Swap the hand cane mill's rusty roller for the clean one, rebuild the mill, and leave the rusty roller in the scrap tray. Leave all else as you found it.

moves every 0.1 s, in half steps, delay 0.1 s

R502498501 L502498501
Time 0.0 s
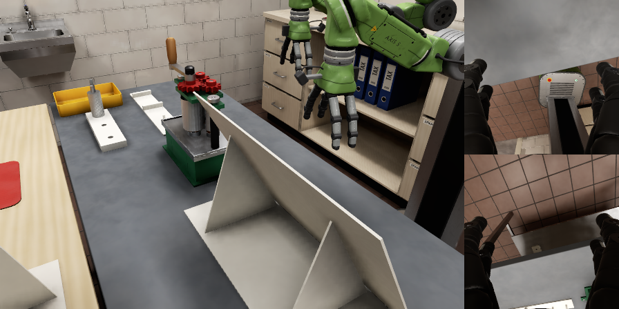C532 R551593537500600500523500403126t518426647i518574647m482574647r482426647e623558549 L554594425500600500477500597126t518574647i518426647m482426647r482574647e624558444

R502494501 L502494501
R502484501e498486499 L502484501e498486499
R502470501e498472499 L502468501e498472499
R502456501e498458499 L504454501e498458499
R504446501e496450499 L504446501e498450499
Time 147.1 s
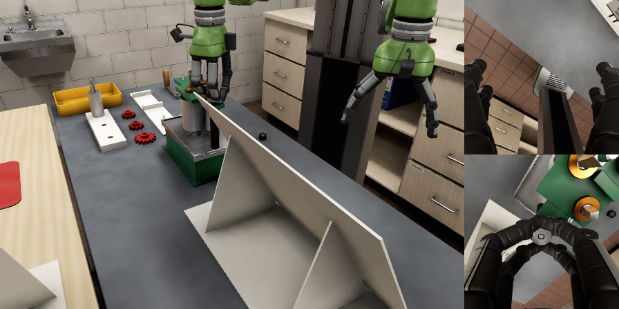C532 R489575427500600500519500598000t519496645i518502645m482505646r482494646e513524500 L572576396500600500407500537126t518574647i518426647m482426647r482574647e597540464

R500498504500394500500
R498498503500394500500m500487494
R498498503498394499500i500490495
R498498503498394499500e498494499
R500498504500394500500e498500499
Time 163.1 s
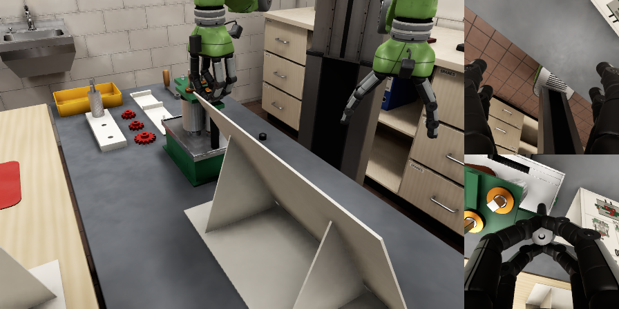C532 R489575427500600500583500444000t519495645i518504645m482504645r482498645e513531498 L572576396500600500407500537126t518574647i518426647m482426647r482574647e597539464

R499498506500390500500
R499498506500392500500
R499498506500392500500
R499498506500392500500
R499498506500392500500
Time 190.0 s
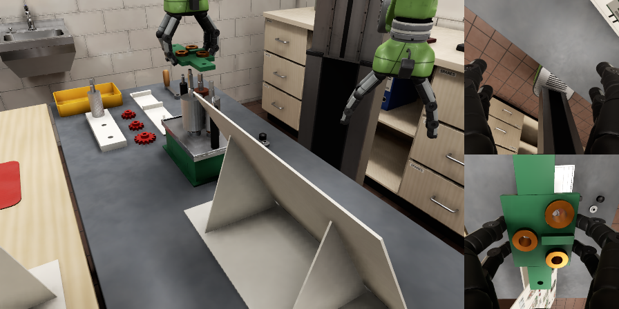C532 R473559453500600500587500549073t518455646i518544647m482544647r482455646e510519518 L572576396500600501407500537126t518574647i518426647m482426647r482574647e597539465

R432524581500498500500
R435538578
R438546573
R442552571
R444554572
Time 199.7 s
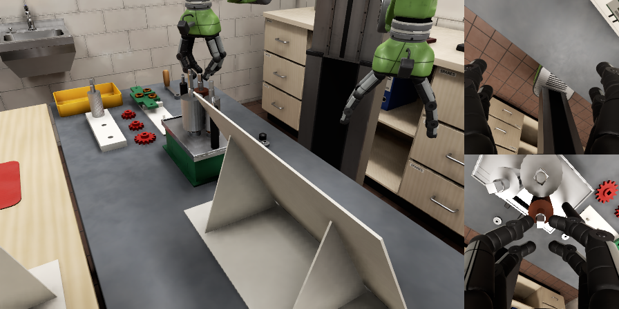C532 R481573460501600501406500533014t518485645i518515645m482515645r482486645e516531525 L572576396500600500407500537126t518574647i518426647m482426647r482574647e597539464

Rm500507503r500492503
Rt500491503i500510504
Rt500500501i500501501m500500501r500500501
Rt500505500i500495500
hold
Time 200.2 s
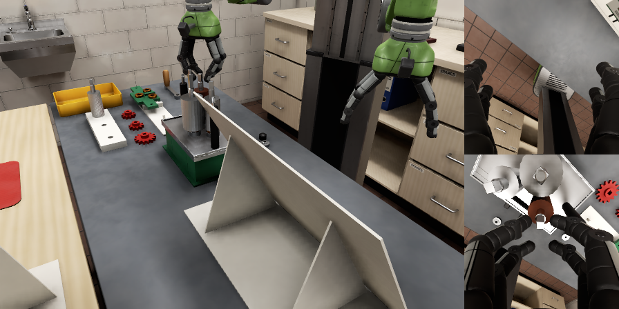C532 R481574460500600501406500533019t518482647i518517647m482516646r482484646e516531525 L572576396500600500407500537126t518574647i518426647m482426647r482574647e597539464

Rt500506500i500494500m500496500r500505500
Rt500505500i500494500m500496500r500504500
Rt500505500i500494500m500496500r500504500
Rt500500499i500499499m500496500r500505500
Rt500499499m500496500
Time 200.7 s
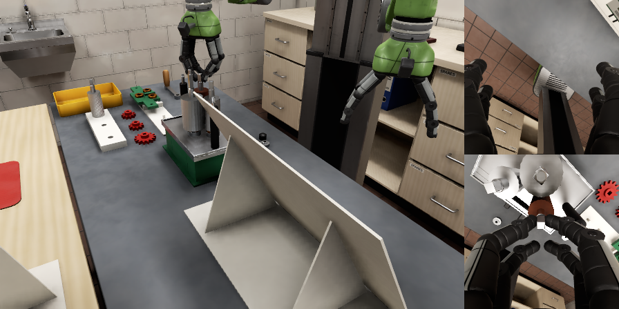C532 R481574460500600501406500533006t518489648i518511648m482510646r482490646e516531525 L572575396500600500407500537126t518574647i518426647m482426647r482574647e597539464

Rm500496500r500505500
Rt500501500i500498500m500498500r500501500
Rt500513495i500481492m500484492r500516492
Rt500525487i500466480m500469479r500532479
Rt500532479i500457467m500460467r500541466
Ri500458468m500461469r500539468
Rt500531480r500540468
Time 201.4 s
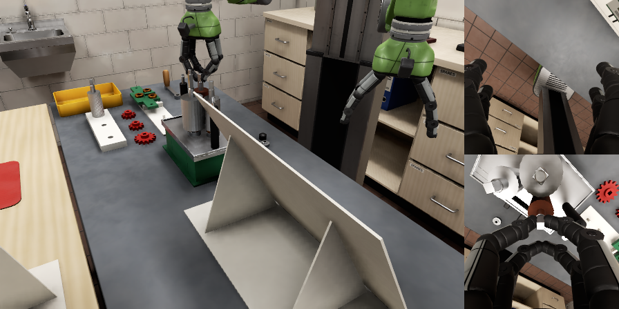C532 R481574460501600501406500533002t518490646i518509646m482505645r482496645e516531525 L572575396500600500407500537126t518574647i518426647m482426647r482574647e597539464

Rr500539469
Rt500530481
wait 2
R501486503
R501476503
R501468503
R502464505499502502500
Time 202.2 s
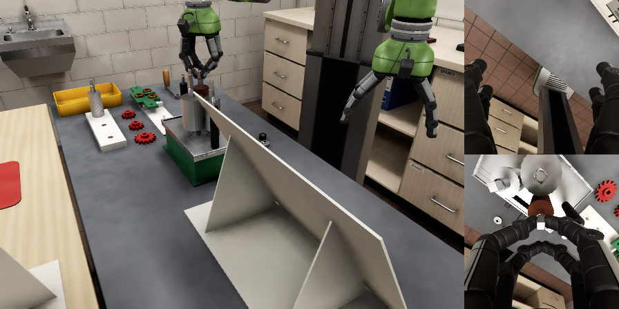C532 R481571460501600501406500533002t518490646i518509646m482505645r482496645e516530525 L572576396500600500407500537126t518574647i518426647m482426647r482574647e597539465

R510470515497514501500
R515482527497530501500
R515490531500544500500e509518517 Le499498497
R512492527500554500500
R510496524500566500500
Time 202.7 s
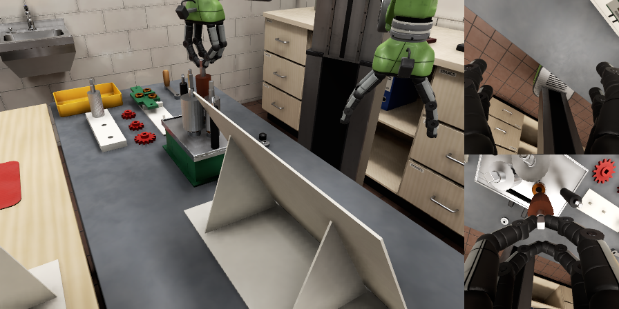C532 R483566465500600500417500555002t518490646i518509646m482505645r482496645e518529529 L572576396500600500407500537126t518574647i518426647m482426647r482574647e597539465

R510496524500572500500
R510498524500574500500
R511498522501576498500
R504496521501576498500
R496496519500574500500
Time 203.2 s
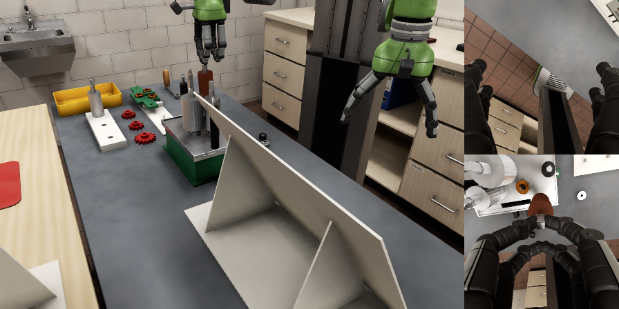C532 R486566471500600500475500597002t518490646i518509646m482505645r482496645e520532534 L572575396500600500407500537126t518574647i518426647m482426647r482574647e597539465

R487496515500576500500
R480498512502576501500
R477496508502574501500
R476496510501574503500
R476496510499576502500i500457467
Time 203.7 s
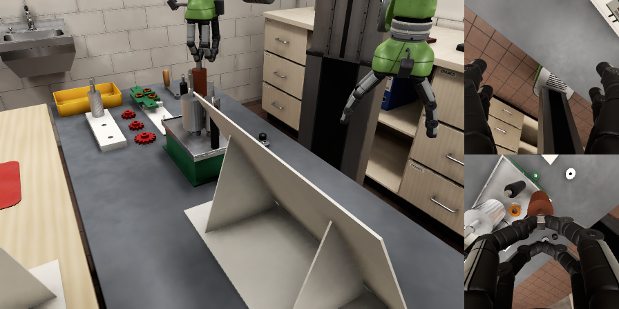C532 R481566473500600500536500593002t518490646i518509646m482505645r482496645e519532534 L572576396500600500407500537126t518574647i518426647m482426647r482574647e597539465

R478496511499576502500
R478496511500574500500
R477496512500574500500
R465494517501576503500
R454492525501576503500
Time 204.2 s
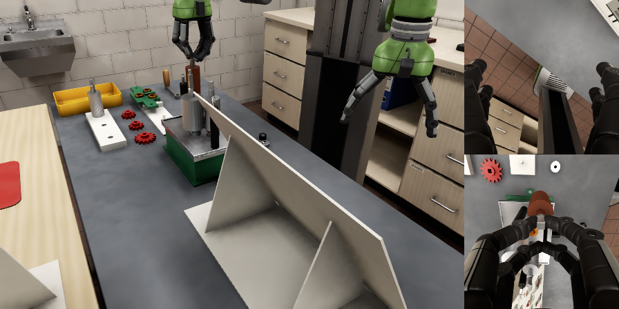C532 R473566476500600500591500542002t518490646i518509646m482505645r482496645e516532534 L572575396500600500407500537126t518574647i518426647m482426647r482574647e597539465

R440490533500576500500
R429490540500576500500
R422488545502574501500
R421488547501574503500
R418486548501574503500
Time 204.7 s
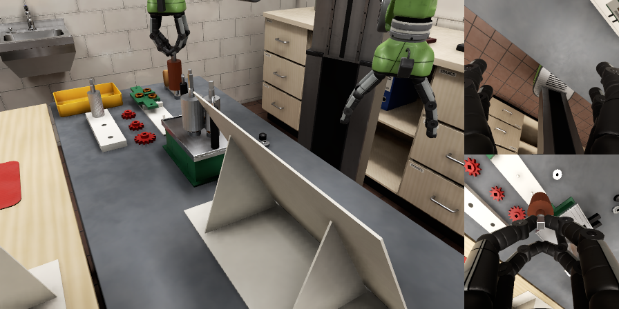C532 R456565485500600500598500481002t518490646i518509646m482505645r482496645e510530533 L572575396500600500407500537126t518574647i518426647m482426647r482574647e597539465

R416486551500572500500
R413480557499562502500
R412478563501548503500e448474507
R412476570501536503500e446466511
R414474571501528503500
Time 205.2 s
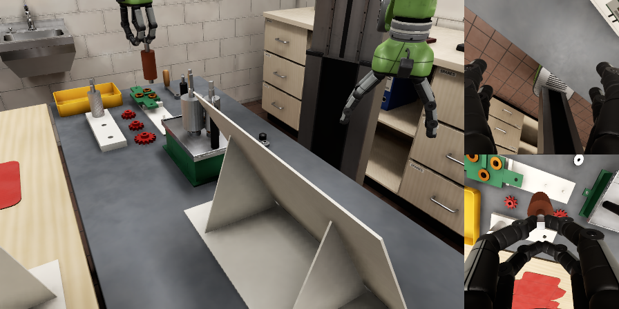C532 R433561499500600500573500431002t518490646i518509646m482505645r482496645e497526534 L572575396500600500407500537126t518574647i518426647m482426647r482574647e597538465

R414474571501524503500
R414474571502524501500
R414474571502524501500
R414472571501524503500
R415472569501522503500
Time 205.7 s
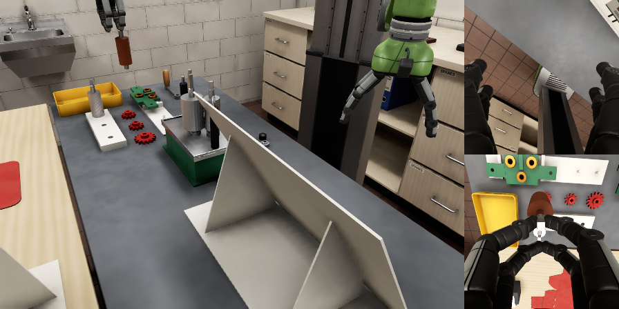C532 R409556518501600500554500416002t518490646i518509646m482505645r482496645e481518538 L572575396500600500407500537126t518574647i518426647m482426647r482574647e598538465

R415472569501522503500
R415472569501522503500
R419472567500522504500
R433476554500518504500
R452480540501514503500
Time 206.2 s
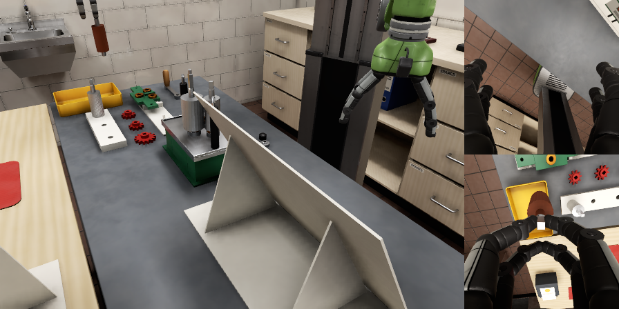C532 R386550536501600500535500406002t518490646i518509646m482505645r482496645e461510545 L572575397500600500407500537126t518574647i518426647m482426647r482574647e598538465

R477486521
hold
Re504466500
hold
hold
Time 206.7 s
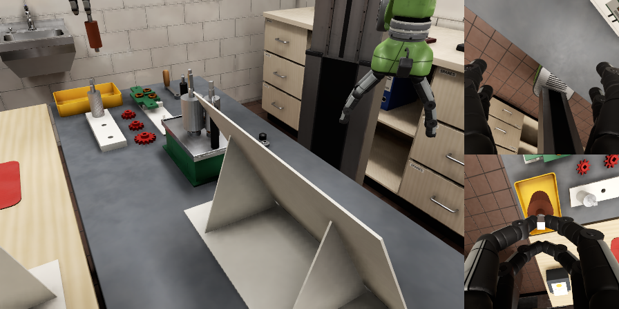C532 R381549540500600500531500405002t518490646i518509646m482505645r482496645e456505547 L572575397500600500407500537126t518574647i518426647m482426647r482574647e598538465

R504494500500500500500
R503498502 L502502501
R504506500e497508498 L503512502e499512497
R504520500e497524498 L504526500e499526497
R505534498e498536499 L504538500e499540497
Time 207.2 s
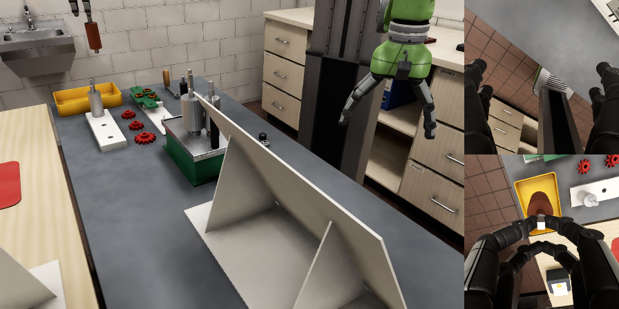C532 R381550540500600500531500405002t518490646i518509646m482505645r482496645e456507547 L572577397500600500407500537126t518574647i518426647m482426647r482574647e598539465

R504544500e498542499 L503548499e499548497
R504550500e498548499 L503554499e498552499
R504546500e498548499 L504552500e498552499
R504538500e498542499 L504544500e499546497
R506536501e498538499 L504540500e499542497
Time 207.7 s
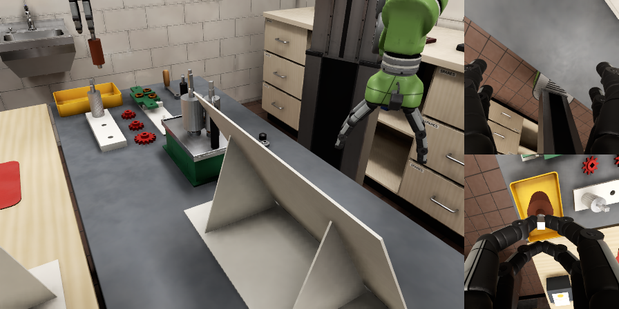C532 R381564540500600500531500405002t518490646i518509646m482505645r482496645e456519547 L572591397500600500407500537126t518574647i518426647m482426647r482574647e598552465

R506534501e498536499 L504540500e499540497
R506536501e498538499 L503540502e498542499
R504536500e497538498 L502542501e499542497
R504536500e497538498 L503542499e499542497
R504532500e497536498 L503538499e499540497
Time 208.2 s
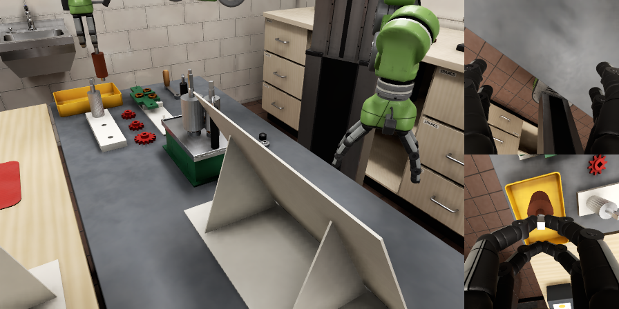C532 R381575540500600500531500405002t518490646i518509646m482505645r482496645e456530547 L572602397500600500407500537126t518574647i518426647m482426647r482574647e598563465

R504534500e498536499 L504538500e499540497
R504530500e497532498 L504534500e499538497
R504520500e496526500 L503526502e497530496
R504504500e496512500 Le497516496
Re498502499
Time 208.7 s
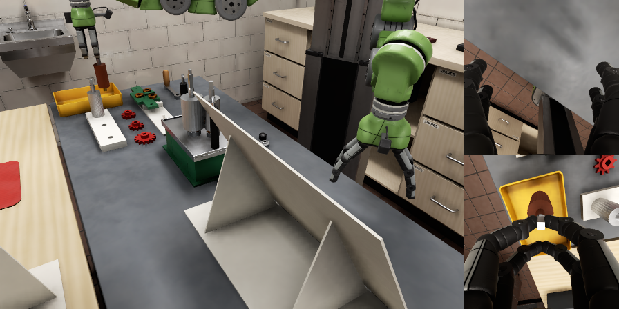C532 R381583540500600500531500405002t518490646i518509646m482505645r482496645e456540547 L572610397500600500407500537126t518574647i518426647m482426647r482574647e598573465

L504500500
hold
hold
R520510505
R532526509500502500500
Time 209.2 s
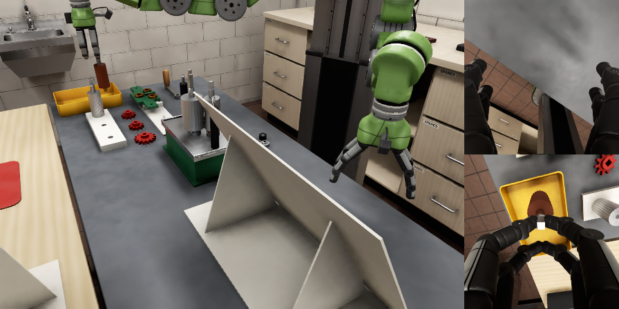C532 R382584540500600500531500405002t518490646i518509646m482505645r482496645e457542547 L572610397500600500407500537126t518574647i518426647m482426647r482574647e598573465

R527538509
R513534505
R506522501
hold
R503496499
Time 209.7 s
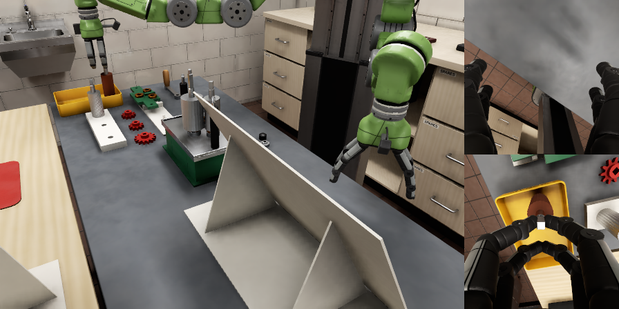C532 R385592541500600500530500405002t518490646i518509646m482505645r482496645e460550548 L572610397500600500407500537126t518574647i518426647m482426647r482574647e598573465

hold
hold
R504498500
R504502500
R504504500
